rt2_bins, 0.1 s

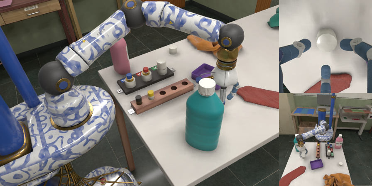R 555 -242 70, 1 1 -100, 67 74 1, 54, tips 0 -35 147, 31 17 146, -30 18 147. Base. Camera 60 -683 669, 29 70 -65, 88 -47 -11

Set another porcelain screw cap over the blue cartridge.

0 127 129 125 128 128 128 158 128 128 128 128 128 128 128 128 128 128 128 128
